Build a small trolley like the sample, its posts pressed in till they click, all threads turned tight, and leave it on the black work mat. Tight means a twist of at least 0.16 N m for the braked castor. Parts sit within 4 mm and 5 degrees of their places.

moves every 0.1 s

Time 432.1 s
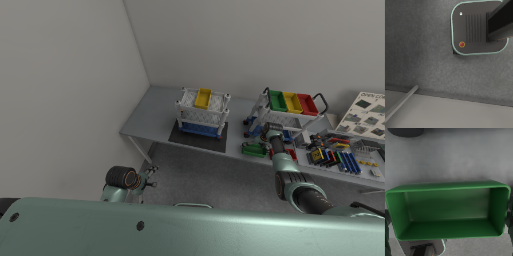C556 R605699345500600500597500477126t500417641i512581642m488581642e585618271 L448674280516599502484505401126t500602626i512398629m488399630e428620200 E503555

Rt500510505i500491504m500492504
Rm500491504
hold
R499498499
R499489499
R499479499501499499500
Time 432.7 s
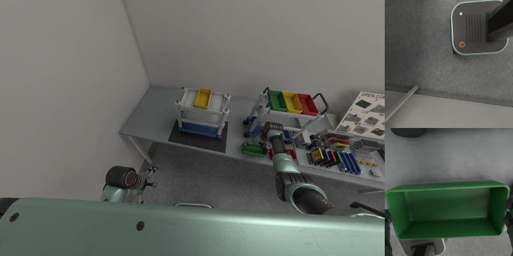C556 R605696345500600500597500477126t500417641i512580643m488580643e585618270 L448674280516599502484505401126t500602626i512398629m488399630e427620200 E503555

R495468498502492500500
R488463496504483501500
R479457495508471501500
R471455494510461501500
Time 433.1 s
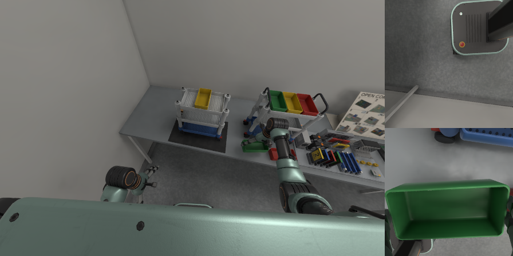C556 R600683344499600506600501499126t500417641i512580643m488580643e587621262 L448674280516599502484505401126t500602626i512398629m488399630e427620200 E503555

R466453494511457501500
R465453496511458502500
R466454500510459501500
R466453505511459501500
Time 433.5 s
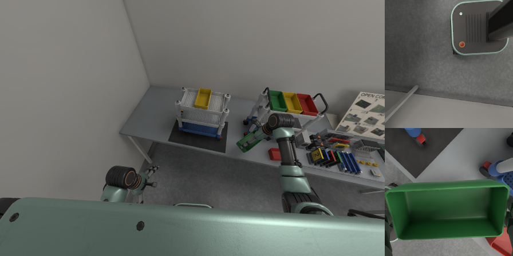C556 R585662343489597519578497562126t500417641i512580643m488580643e588624255 L448674280516599502484505401126t500602626i512398629m488399630e427620200 E503555

R469453512511459500500
R474453519511459500500
R480454526511460499500
R485456532511461498500
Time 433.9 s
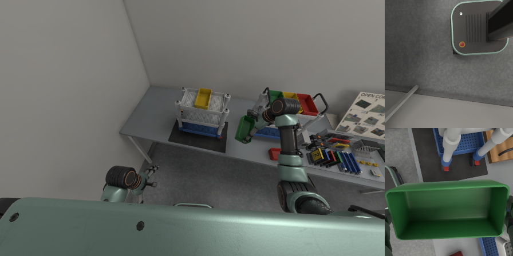C556 R575646351478594524538486591126t500417641i512580643m488580643e586621263 L448674280516599502484505401126t500602626i512398629m488399630e428620200 E503555

R489458536512461498500
R492457540512460497500
R494459540512460497500
R493460541513459496500
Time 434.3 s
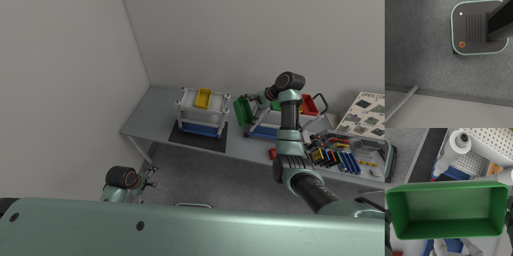C556 R571627369466591523477468592126t500417641i512580643m488580643e584611282 L448674280516599502484505401126t500602626i512398629m488399630e428620200 E503555

R490463540513457495500
R486465539513454494500
R481470533512454492500
R477473527511454491500
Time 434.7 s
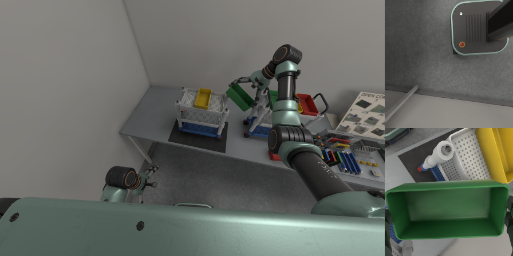C556 R565614384462591515425460553126t500417641i512580643m488580643e577592300 L448674280516599502484505401126t500602626i512398629m488399630e427620200 E503555

R473478518510454490500
R471481512510453490500
R471486506509454489500t500511505m500493503
R471487502509455489500
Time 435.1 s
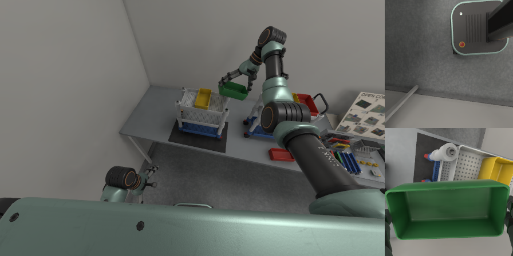C556 R555608388468595505405468498126t500417641i512580643m488580643e567575309 L448674280516599502484505401126t500602626i512398629m488399630e428620199 E503555

R471491499508455488500
R471495497507455488500
R472500496507454488500
R474504495506455489500
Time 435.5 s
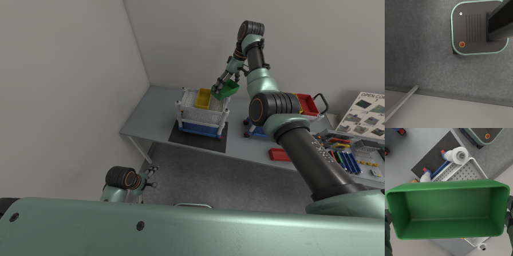C556 R544606388483599498423486438126t500417641i512580643m488580643e556568312 L448674280516599502484505401126t500602626i512398629m488399630e428620200 E503555

R477509494506456490500
R482513493505460491500
R488513494503469493500
R491510496502477495500
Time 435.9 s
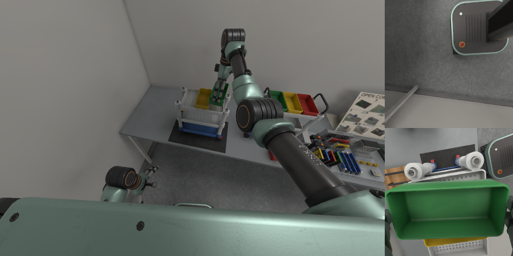C556 R535612386498600500470499405126t500417641i512580643m488580643e547572310 L448674280516599502484505401126t500602626i512398629m488399630e428620200 E503555

R496504497501488497500
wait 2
R501499498500500500500
hold
R500499499
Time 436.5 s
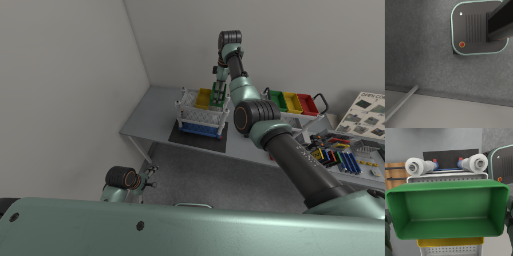C556 R535613386500600500477500403126t500417641i512580643m488580643e545573309 L448674280516599502484505401126t500602626i512398629m488399630e428620200 E503555

hold
hold
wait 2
R502498497
hold
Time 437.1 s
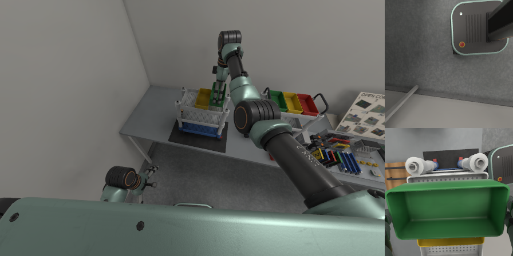C556 R535612386500600500477500403126t500417641i512580643m488580643e546573309 L448674280516599502484505401126t500602626i512398629m488399630e428620200 E503555

hold
hold
R501506498501500500500
R501514499
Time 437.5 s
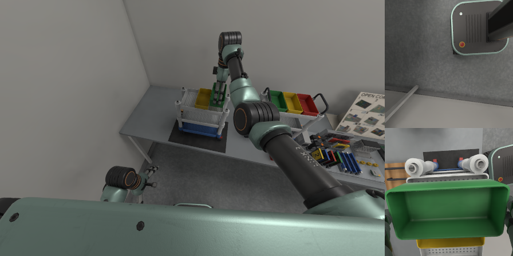C556 R535614386500600501477501403126t500417641i512580643m488580643e546574309 L448674280516599502484505401126t500602626i512398629m488399630e428620200 E503555

R500519499501500500500
R500518499
R500518498
R501517498
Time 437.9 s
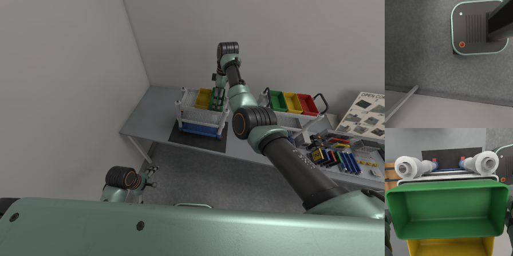C556 R535622386500600501477501403126t500417641i512580643m488580643e545578308 L448674280516599502484505401126t500602626i512398629m488399630e428620200 E503555

R501514498
R501510498
hold
hold
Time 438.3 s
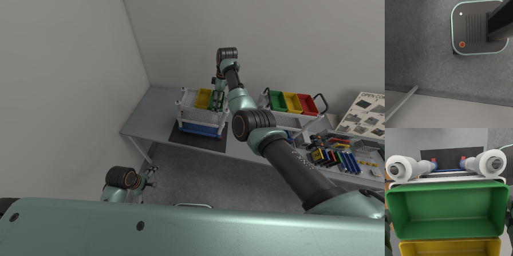C556 R535626386500600501477501403126t500417641i512580643m488580643e546580307 L448674280516599502484505401126t500602626i512398629m488399630e428620200 E503555

hold
E491500
E467500
E436500
E411500
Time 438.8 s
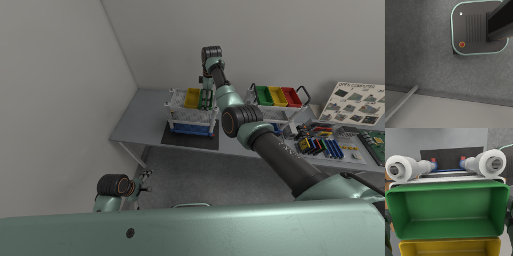C556 R512626389500600501491501400126t500417641i512580643m488580643e534580313 L442674272516599505499505400126t500602626i512398629m488399630e433620189 E495555

E407500
R501499499 E426500
hold
R501499499
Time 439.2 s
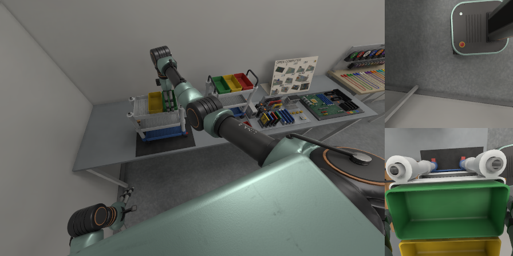C556 R466626386499600501521501402126t500417641i512580643m488580643e509580319 L433674253514599509528505404126t500602626i512398629m488399630e448620172 E478555

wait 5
Rt500505503i500496502m500497502
Rt500499500i500500501m500500501
Rt500499499i500501499m500501499
Rt500498498i500502498m500502498
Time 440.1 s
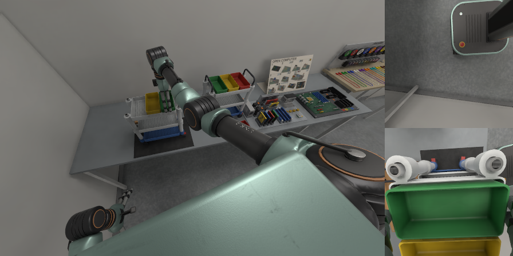C556 R464626386499600501522501402126t500415640i512582642m488582642e508580319 L433674252514599509529505404126t500602626i512398629m488399630e449620171 E477555

Rt500497497i500503497m500503497
Rt500494495i500507495m500506495
Rt500495496i500506496
Rt500497498
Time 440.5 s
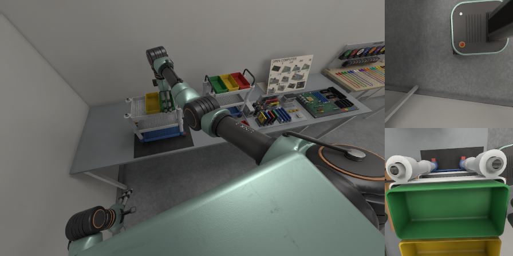C556 R464626386499600501522501402126t500411636i512587638m488586638e508580319 L433674252514599509529505404126t500602626i512398629m488399630e449620171 E477555

Rm500502499
Rt500501501
R501493499t500501501
R501482499
R504474501500508503500t500505503i500495503m500496503
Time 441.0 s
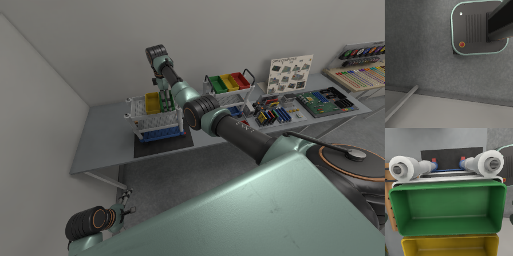C556 R464625386499600501522501402126t500410636i512588637m488588637e508579320 L433674252514599509529505404126t500602626i512398629m488399630e449620171 E477555

R510473505499522508500t500501501i500499500m500500501
R517478510497535512500t500504502i500497501m500498501
R522486512497541514500t500502502i500499502m500497502
R526494511497543514500i500500501
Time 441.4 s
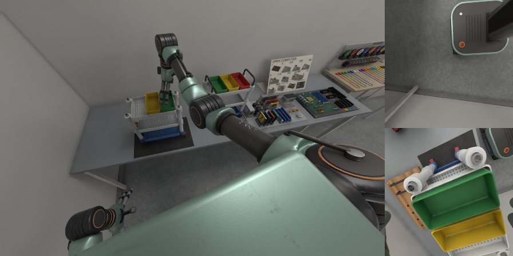C556 R469615389485599502480499402126t500414639i512586639m488586639e514582322 L433674252514599509529505404126t500602626i512398629m488399630e449620171 E477555

R530500508497544514500t500505503i500497502m500495503
R534503504496545514500t500502501i500498501m500499501
R539507499496545513500t500500499
R544509494496546512500t500498499
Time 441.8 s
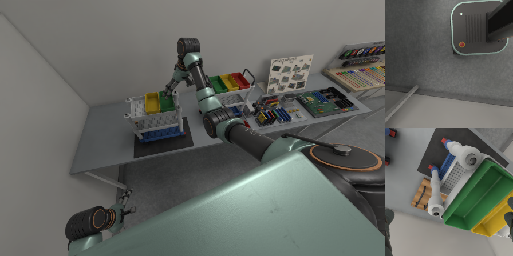C556 R482616392470595512427486433126t500417640i512584640m488584641e527597320 L433674252514599509529505404126t500602626i512398629m488399630e449620171 E477555

R549511488495547511500
R551511483495546510500
R553512479494545509500
R552513477494543508500
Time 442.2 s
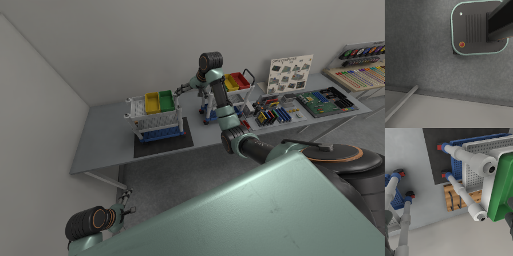C556 R502621386469592526405470491126t500415640i512584640m488584641e546613311 L432674252514599509529505404126t500602626i512398629m488399630e449620171 E477555

R551515477493542508500
R550516478493541507500
R552518479493541507500
R551520482493540507500
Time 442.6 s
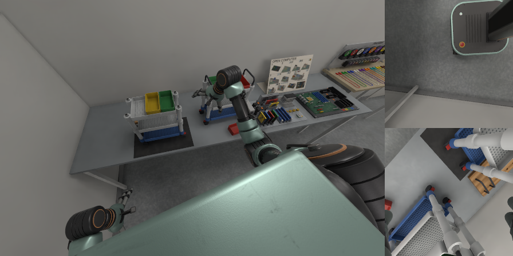C556 R523628378477591534420463547126t500415640i512584640m488584641e570618301 L432674253514599509529505404126t500602626i512398629m488399630e449620171 E477555

R551524485493541507500
R549526490493540506500
R548528495492540506500
R547531500492540507500
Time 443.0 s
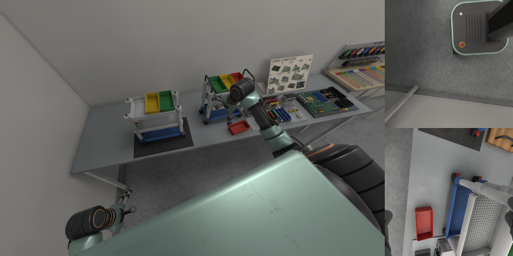C556 R544639374489593534463464586126t500415640i512584640m488584641e593613293 L432674253514599509529505404126t500602626i512398629m488399630e448620172 E477555

R544533504493538507500
R543535507493537507500
R542536511493536508500
R540537514494534508500
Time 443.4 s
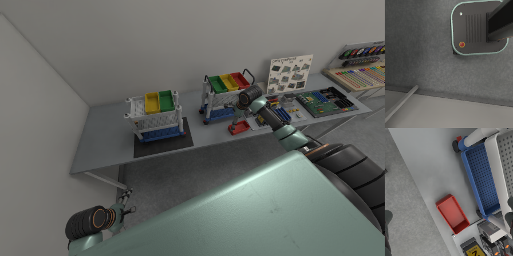C556 R562653377495596528515473595126t500415640i512584640m488584641e602607291 L432674253514599509529505404126t500602626i512398629m488399630e449620172 E477555

R540539516494534508500
R537539516494534508500
R535540517494535508500
R533540517494534508500
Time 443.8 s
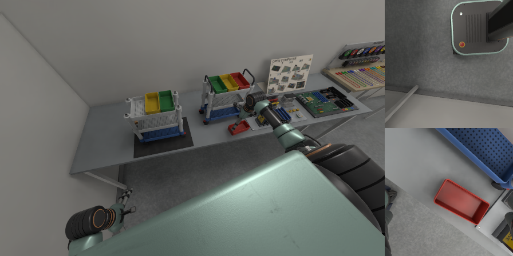C556 R578670384496598521561486578126t500415640i512584640m488584641e598608294 L432674253514599509529505404126t500602626i512398629m488399630e448620172 E477555

R530539516495534508500
R524534513496531507500
R517526509497524505500
R510516505498515503500
